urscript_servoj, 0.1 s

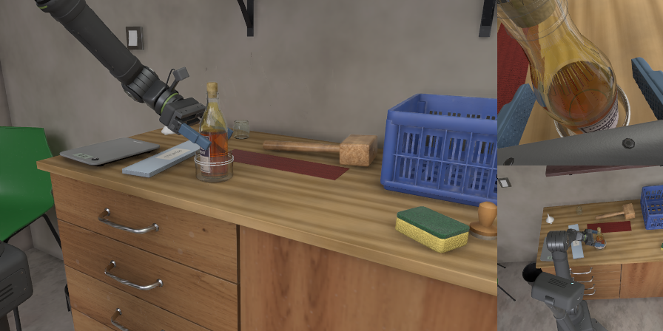R joints 16 30 104 -75 61 -53, 439 -316 96, -6 -87 -50, -100 7 0, 100. Camera -394 -684 320, 90 31 -30, 33 -94 0
servoj([0.2779, 0.5222, 1.8203, -1.3067, 1.0729, -0.9240])
rq_move(23)

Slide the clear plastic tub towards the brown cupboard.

servoj([0.2779, 0.5482, 1.8263, -1.3233, 1.0649, -0.8894])
